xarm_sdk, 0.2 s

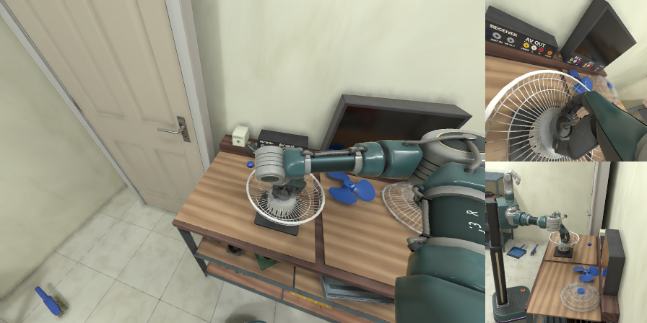R 464 -206 137, 1 0 -100, 41 -91 0, 47, tips 16 13 124, 24 74 125, 6 75 125, -10 42 56, -22 42 51. Base. Camera 138 -16 594, 73 -10 -67, -14 -99 0
arm.set_servo_cartesian([464.0, -206.1, 136.8, 180.0, -0.6, 24.2])
arm.set_gripper_position(413)
arm.move_thumb(16.1, 13.0, 124.3)
arm.move_index(24.3, 74.1, 125.4)
arm.move_middle(6.4, 75.2, 125.5)
arm.move_ring(-10.3, 42.1, 55.8)
arm.move_little(-21.9, 41.7, 51.2)
base.move(0.0, 0.0, 0.0)

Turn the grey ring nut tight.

arm.set_servo_cartesian([462.4, -205.8, 138.2, 179.6, -0.3, 9.2])
arm.set_gripper_position(282)
arm.move_thumb(15.3, 28.9, 122.3)
arm.move_index(23.2, 63.2, 123.0)
arm.move_middle(6.1, 63.5, 122.2)
arm.move_ring(-10.6, 42.4, 55.6)
arm.move_little(-21.4, 41.6, 51.1)
base.move(0.1, 0.2, 0.0)
